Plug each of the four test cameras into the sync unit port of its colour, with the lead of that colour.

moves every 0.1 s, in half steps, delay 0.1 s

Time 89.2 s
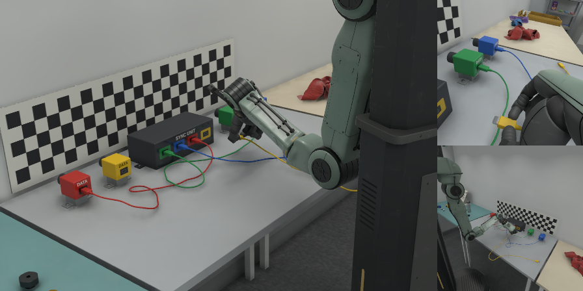C523 R509677674469591528566499575004t523539628i524570631m508554576r486552567e566651571

R482508501t501508497i502491495m500500499
R490506502500496502500t501506497i501493496
R494502501t501506498
hold
R500500500
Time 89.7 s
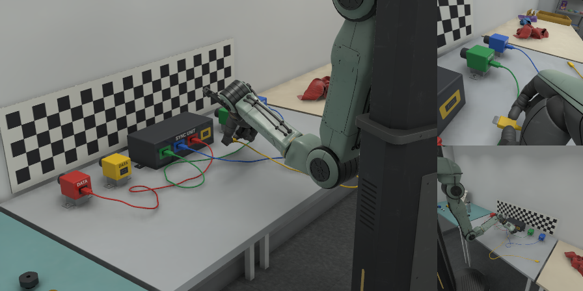C523 R505678674467591526562501578004t523539628i524570631m508554575r486552567e565650572

hold
hold
R486502512500502498500
R472502524502504498500
R461502530502504498500
R459504532501504496500
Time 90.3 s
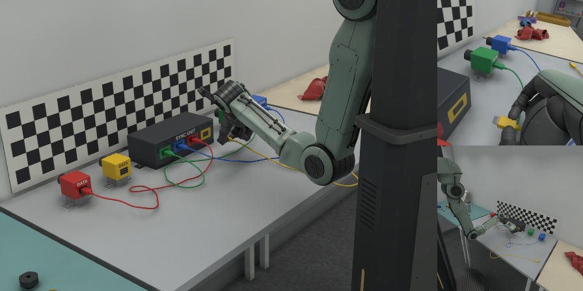C523 R501679678468591527564499577004t523539629i524570631m508554575r486552567e562650575

R461502532t501507497i502492496
R463500529
R472500522t501509496i502491495m500500501
R479500517t501508497i501492496
R486498512t501506498i501493496
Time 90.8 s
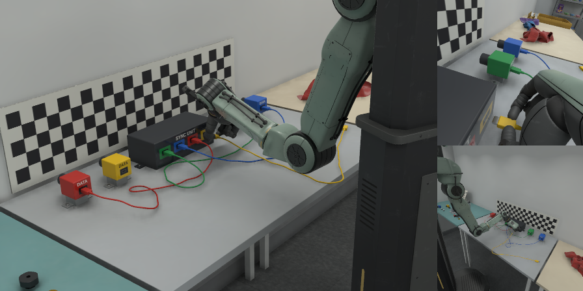C523 R491680685470591528565498576004t523539628i525570631m508554576r486552567e552646583

R491498507
R493498505
R495500505
R495500505t501507497i501492496
R495500503t501509496i501491495
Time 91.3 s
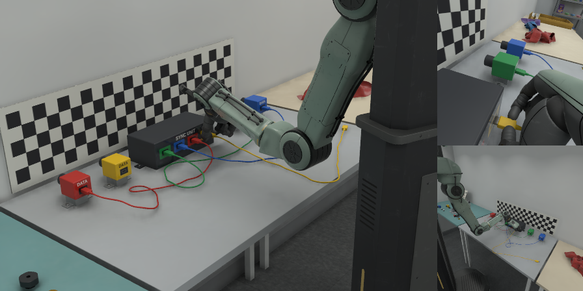C523 R489679687470591528565498576004t523539628i525570631m508554576r486552567e550645586

R495500503t502510496i502489494
Rt502512495i502488493
Rt503513495i503487493
Rt503515494i503485492
hold
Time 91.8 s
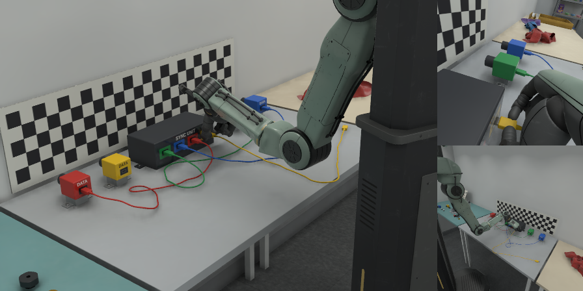C523 R489679687470591528565498576004t523539628i525570631m508554576r486552567e549645586

hold
hold
hold
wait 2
R496502501500504500500t504517492i504483490
R496502501500508500500t505525486i506476483
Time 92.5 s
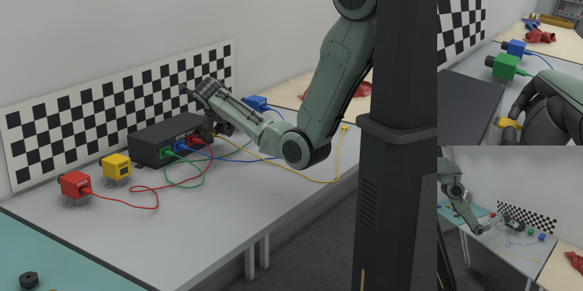C523 R489679687470591528565498576004t522539628i524570631m508554576r486552567e549645586

R496500501500508500500t505526485i506475482
R495500503500508500500t505527485i506474482
R495502503500506500500
R493500505500504500500
R491500505500504498500
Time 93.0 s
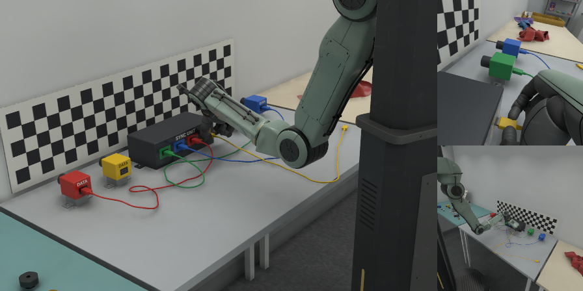C523 R489679687471591530570498572003t522540628i524570631m508554576r486552567e548644587

R491500507
R489502508500502500500
R486502510
R486500510500502500500
R486498510
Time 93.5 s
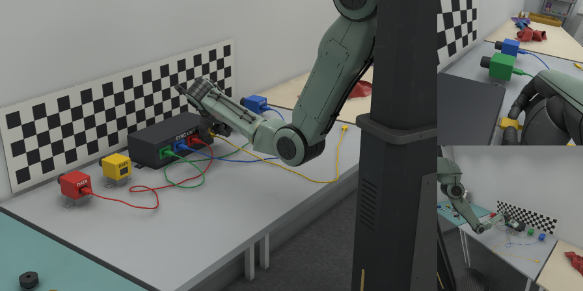C523 R488679688473591531572498570003t520540628i524570631m508554576r486552567e546643588

R484498514500502500500
R484500514
R486498510t506526485
hold
hold
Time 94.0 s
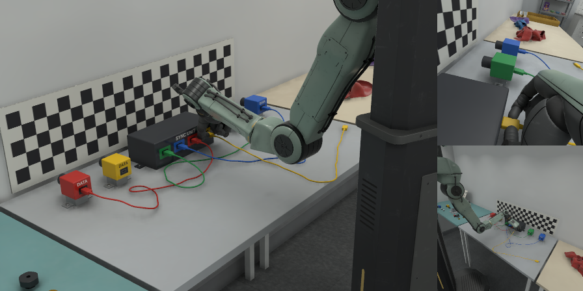C523 R487680689473591532573498569002t520541628i524570631m508554576r486552567e544642589

R491498509498500502500t503513494i503485492
R495498505497500504500t501500500i500499500
R497498504493500505500t501499500i500501500
R498500502491500507500t501499500
R500500500491500507500t501499500i500501500
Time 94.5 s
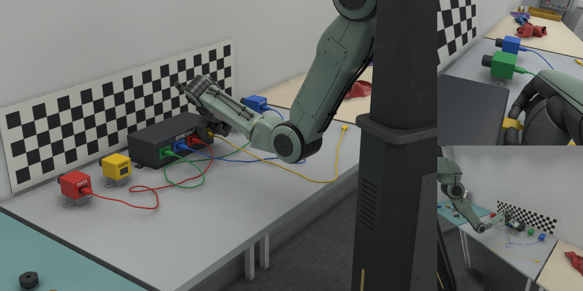C523 R486679689470591528573503568005t519539628i524572632m508554576r486552567e545642590

R502500498491500505500
R504498499t500497500i499503499
Rt500497500
Rm500500501r500500501
R500498498t501500501i500501500m500499506r500498505
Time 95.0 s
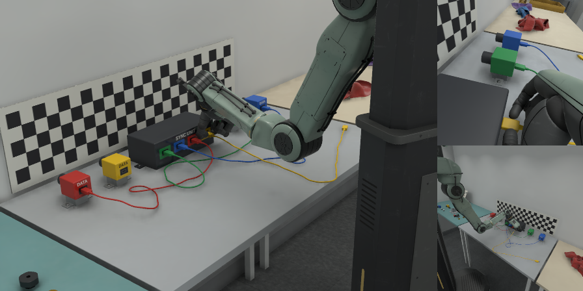C523 R487679689467591524573508568010t520536628i523575631m508554576r486552567e545642591

R505494495505500497500t502502501m500500507r500497508
R509486491509500493500m500500507r500497508
R518472487509500493500m500500507r500499506
R531458485507502495500t501500500m500499506r500500504
R563462496503510496500
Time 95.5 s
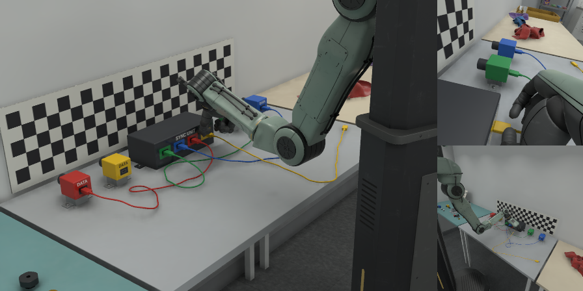C523 R489675687471591529573502568008t521537629i524576631m508553586r487548577e546643588

R595474513500520498500
R609484525500526500500r500500501
R613492530500530500500
R612498534500534500500
R610502533500536498500
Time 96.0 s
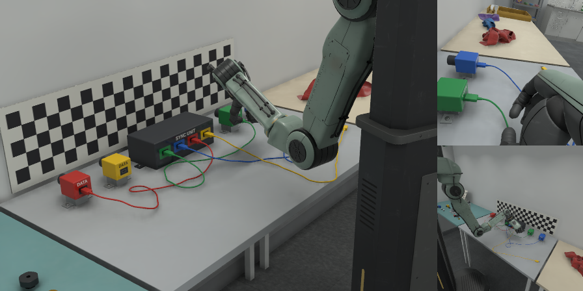C523 R517668692479591536586500551008t522537629i524576631m508552589r487548580e554645587

R610504533500538498500
R610506533500540498500
R610510533500540498500
R610512533502538498500
R610514533502538500500
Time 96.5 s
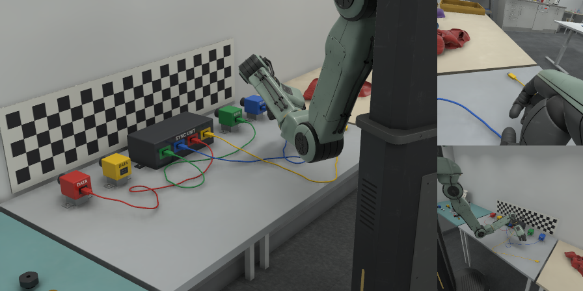C523 R549670701493591541599500517008t522537629i524576631m508552589r487548580e558644594

R608516533500538500500
R608518533500536498500
R608518533500534498500
R608518533500530498500
R605516530500526498500
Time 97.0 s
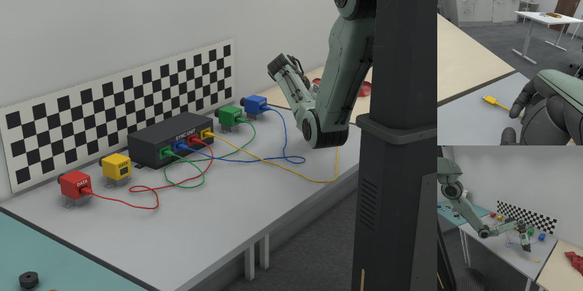C523 R580675710507591541598500483008t522537629i524576631m508552589r487548580e564641605

R581514523500520498500
R552510516502512500500
R523504508
hold
R498500500500500498500
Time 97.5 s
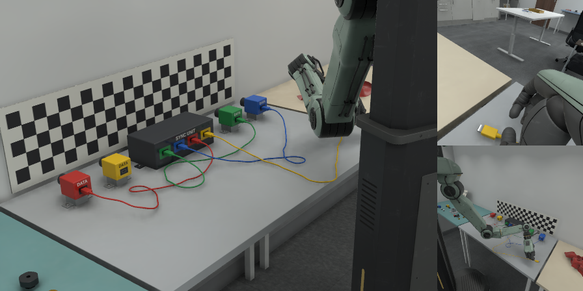C523 R596678715512591541595501470008t522537629i524576631m508552589r487548580e569637612

R500500500
R502502502t500498500i500502499
R502514512t500497500i499503499
R505528521
R508540528i500501500
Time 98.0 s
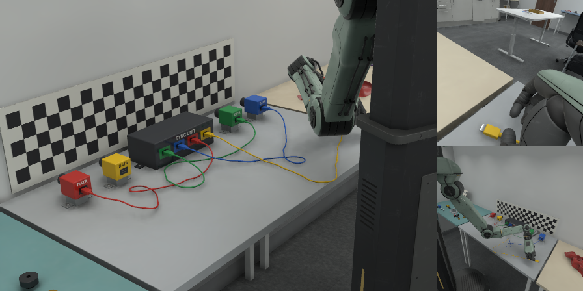C523 R597680717513590541595500470011t522535629i523578630m508552589r487548580e569636613

R506546525
R503538517
R501524508500500500500
R499510504
hold
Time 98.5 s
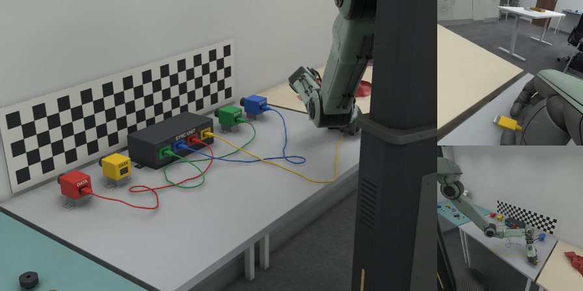C523 R598689722513590540595500470012t522535628i523579630m508552589r487548580e569632619

R500504498t500499501
Rt500498501
Rt500501501i500499500
Rt500504501i501495501
R500504498
Ri500495500
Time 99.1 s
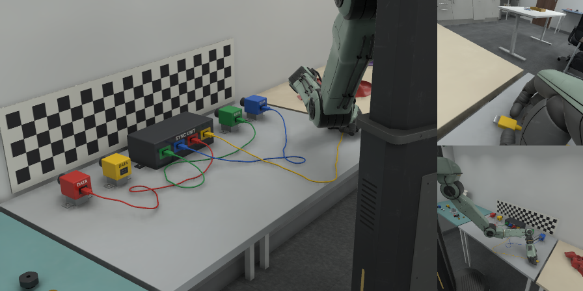C523 R598689722513590541595500470010t523536628i524577631m508552589r487548580e569632619

Rt499502500i500494500
hold
Rt499499499i500498499
Rt500505497i501494496m500500497r500500497
R498500498t501511494i502489493m500500496r500500496
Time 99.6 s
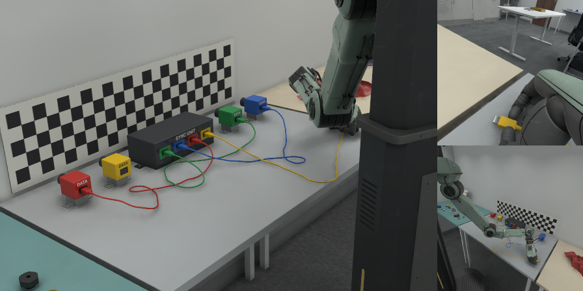C523 R598689722513590541595500470005t523538629i524571631m508552589r487548580e569633619

R495478495t501513494i502488493m500500496
R486456488500498500500t501512495i502488494m500500496r500500497
R455456465500492500500t500507498i501492497m500500496r500500497
R424470440500486500500t501508497i502491496m500500496r500500497
R412480430500484500500t501510496i502490495m500500496r500501497
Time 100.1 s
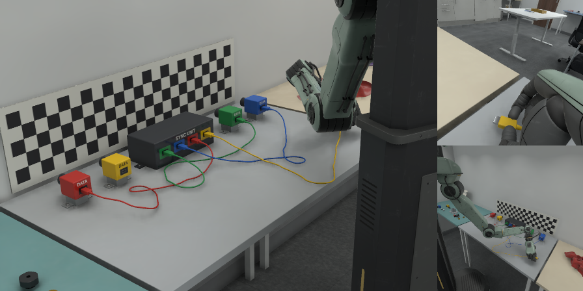C523 R593682718512591541596500473003t523539628i524570631m508553583r487549574e568636614

R410486429498482500500t501512495i502488494m500500496r500501497
R410488429498480500500t501513495i502487493m500500497r500501497
R410490429500480500500t502514494m500501497r500501497
R408490427500480500500i503486492
R408490427498478500500m500501499r500501498
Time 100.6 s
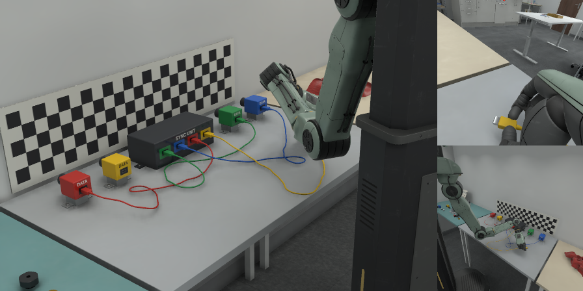C523 R568678698505590542599499490003t522539628i524570631m508553577r486550569e563645594

R408492427498476502500
R410494429500476502500
R410494429500474500500
R410494429498474500500
R408494427498474502500
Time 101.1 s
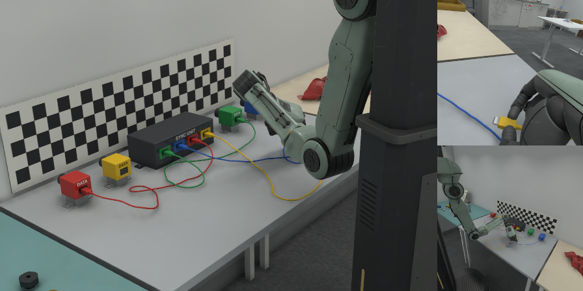C523 R542675678496590542599499512004t523540628i525570631m508554576r486551567e562649579

R408496427498474502500
R408498429500474502500
R408500429498474502500
R408500429498474502500
R408498429498474502500
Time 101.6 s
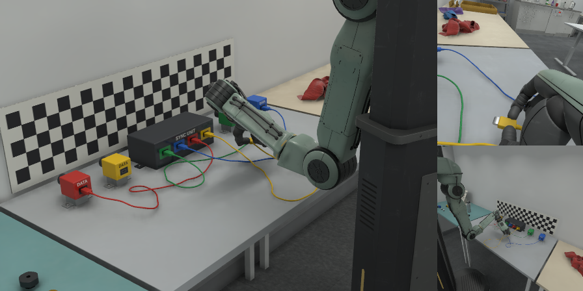C523 R517674658486591540593499536004t523540628i525570631m508554576r486551567e562650570

R408500427498474502500
R408502429500474502500
R408504429500474502500
R408504429498476500500
R408504429498478500500
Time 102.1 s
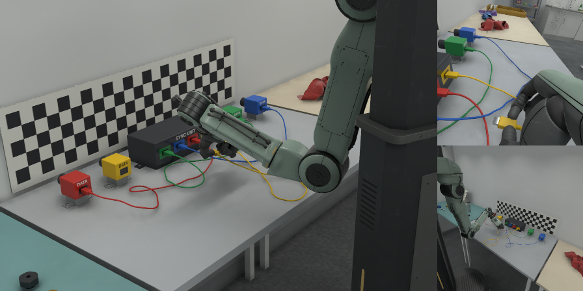C523 R491674638476590535582499557004t523540628i525570631m508554576r486551567e558650567

R406504431498478502500
R406506431498478502500
R405508435498480502500
R414508444498484502500
R424508454498486502500
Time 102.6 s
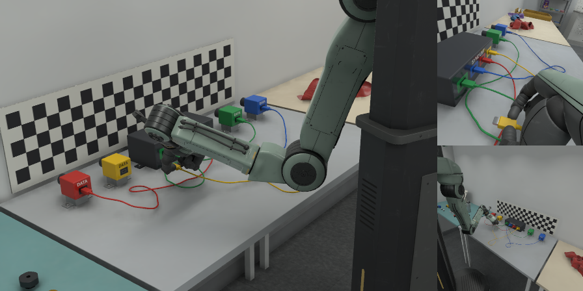C523 R465676619471591530570499572004t523540628i525570631m508554576r486551567e546647564

R440510466498488502500
R455508479500492502500
R469506491
R480506497500496500500t503511496i502488493r500501500
R490504500t502507498i501492495m500500499
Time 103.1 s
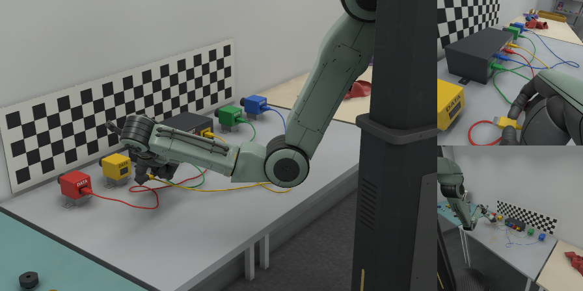C523 R450678611468591527564500577004t523540628i525570631m508554576r486551567e536644563

R496502501t502505498i500494496
R498500500t501505498
hold
Rm500500501
hold
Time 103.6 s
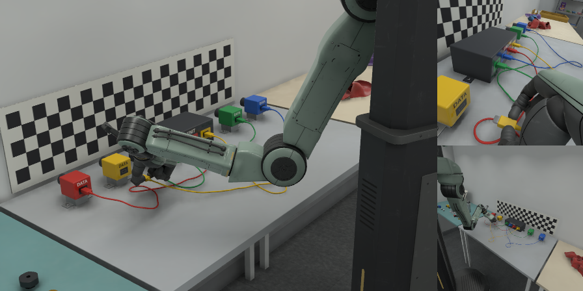C523 R448679611467591527562500578004t524539628i524570630m508554575r486552567e535643563

R498500502
R486502512
R472502524498500498500
R463502529
R463502531500500498500i501493497
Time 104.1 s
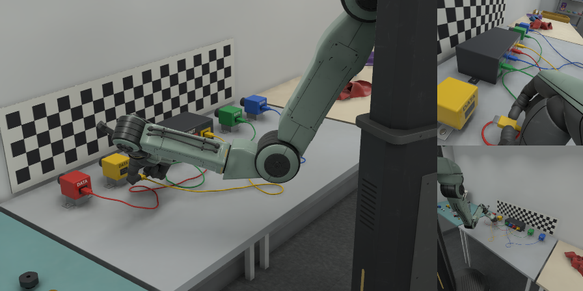C523 R444679614468591526562499578004t524539628i524570630m508554576r486552567e532642564

R470500526t501507497i502492496
R477498519t501509497i502490495
R484500512t501508497i502491495
R491500509t500505498i500494496m500500499
R495500505i501494497
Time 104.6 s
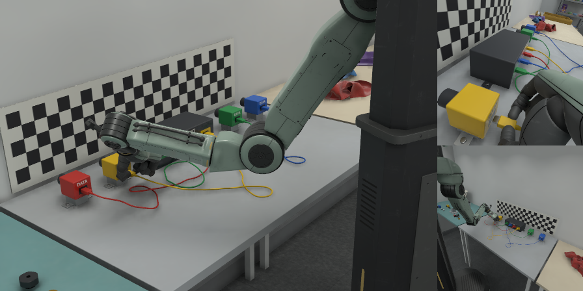C523 R437680620469591526562499578004t524539628i525570631m508554576r486552567e524637567

R495498503
R495498503
R493500505t501506498i501493496m500500501
Rt501508497i501492495
Rt502509497i502490495
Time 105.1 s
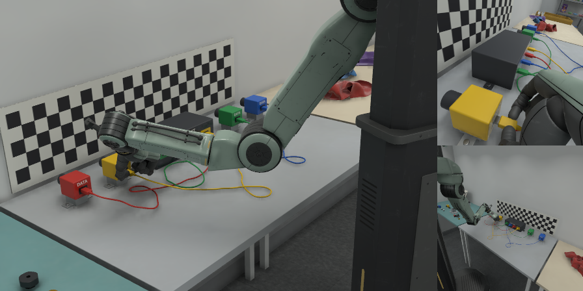C523 R436680621469591526562499578004t523539628i524570630m508554576r486552567e522636567

Rt502510496i502489494
Rt502512495i502488493
Rt502516493i503484491
R496500501500504500500t503524487i505477485
R496500501500510500500t504525487i506476484
R496500501500510500500t504526486i506475483
R496500501500508500500
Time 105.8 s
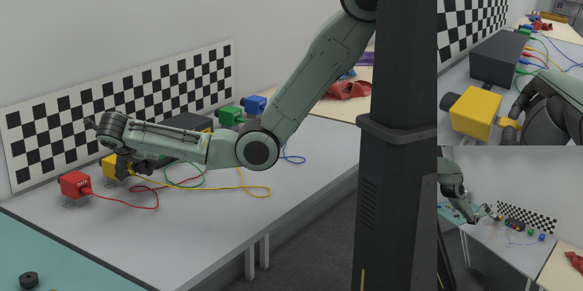C523 R436679621470591528566499575004t523540628i524570631m508554576r486552567e521635567

R493500503500508500500
R493500503500508500500
R491500505
R489500506498502500500
R489500508498504500500
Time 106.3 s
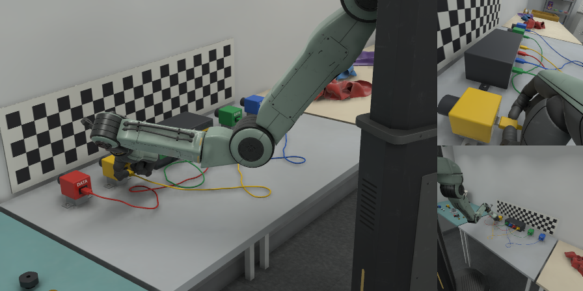C523 R436679621472591530570499571003t522540628i524571631m508554576r486552567e518633567

R486500510
R484500512500502500500
R484500512
R486498510500502500500
R484498512
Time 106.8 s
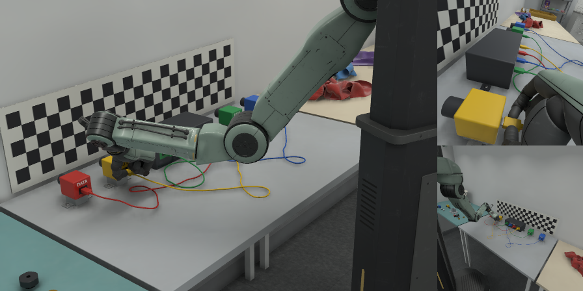C523 R434680622473591530572499569002t520541627i524571631m508554576r486552567e515631568

hold
Rt506524486
hold
hold
R491498509
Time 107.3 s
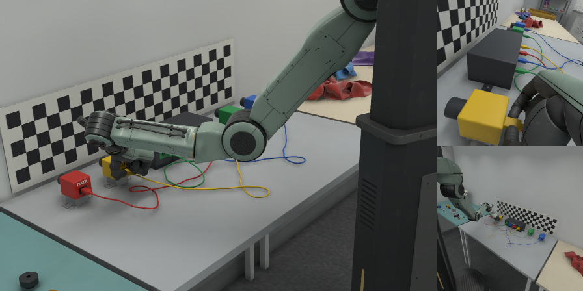C523 R433680623473591530573499569002t519542627i524571631m508554576r486552567e514630569

R489498508
R488498510
R486498512
hold
hold
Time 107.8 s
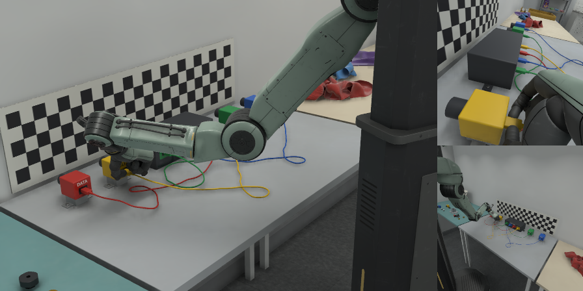C523 R433680623473591530573499569002t519542627i524571631m508554576r486552567e513630569

R491496509t505518491i504479488
R493496505t502506498i502492497
R495498503t500499500i499500500
R498498502i499500500
Rt501499500i500501500
R502500500
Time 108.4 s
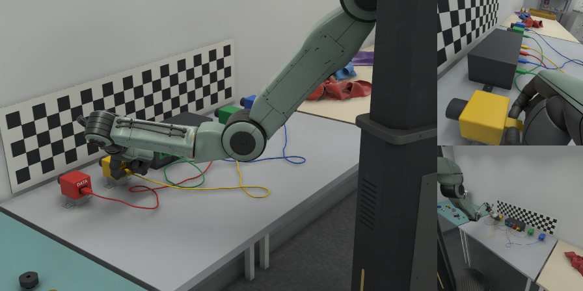C523 R433679623472591530573499569004t518540627i524572632m508554576r486552567e514630569

Rt501497500i500503499
R502500498t502493501i499507498m500499504r500498503
R502500498t503492501m500500507r500497507
R502500498t502496501i499503500m500500507r500497508
R505494497t502500500m500500507r500499507
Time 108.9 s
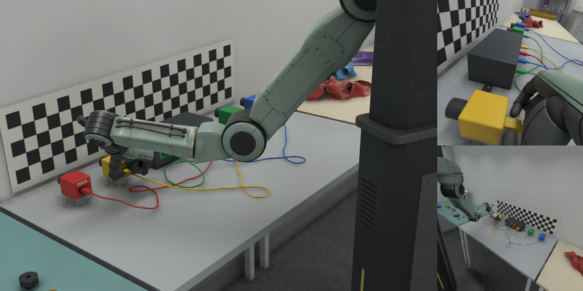C523 R433679623473591530572499569014t520534628i523579630m508553580r487550571e514630569

R509484493t501502500i500499500m500499506r500500505
R519468485500500502500m500499505
R528454478498498502500r500500502
R537454473498486502500
R541460470500474500500
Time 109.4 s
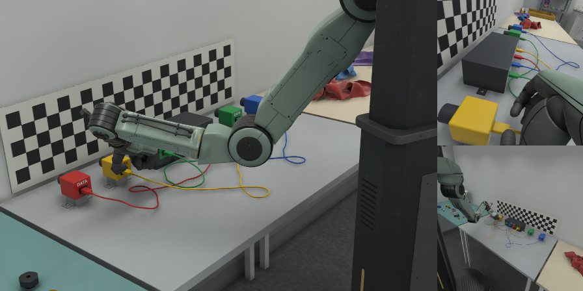C523 R437673619472591529572500570013t522534628i523579630m508552589r487549579e518634567

R543464468500470500500
R546466467500468500500
R551470461500464500500
R555472458502462500500
R553474462502464500500
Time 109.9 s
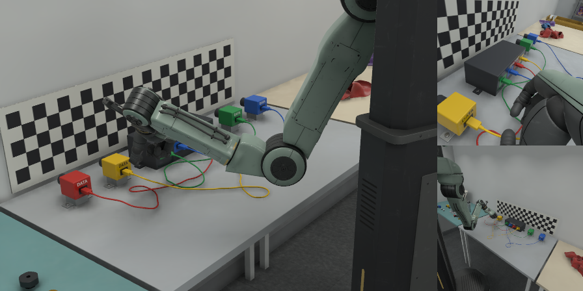C523 R448663611465591520552501585012t522534628i523579630m508552589r487549579e538644563

R544480466500472498500
R530488474500484498500
R514494488500492500500
hold
hold
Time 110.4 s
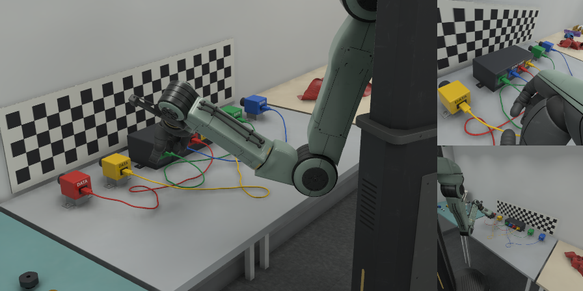C523 R459657601461591512528500596012t522534628i523579630m508552589r487549579e552649561

hold
hold
hold
hold
hold
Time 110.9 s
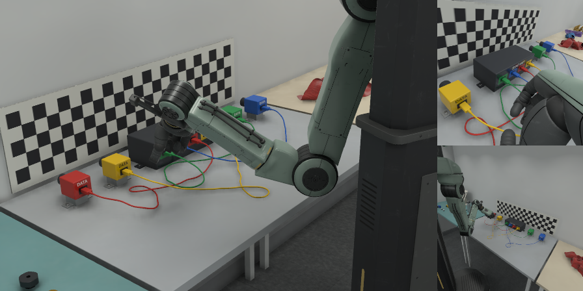C523 R459657602461591511528500596012t522534628i523579630m508552589r487549579e552649561

hold
hold
hold
hold
hold
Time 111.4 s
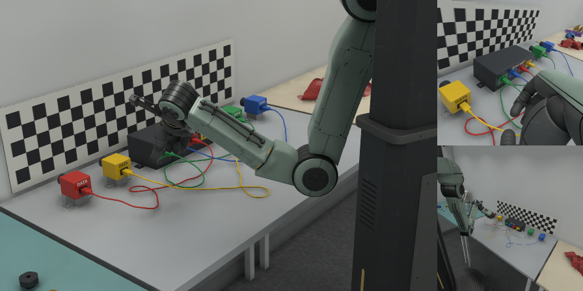C523 R459657602461591511528500596012t522534628i523579630m508552589r487549579e552649561

done
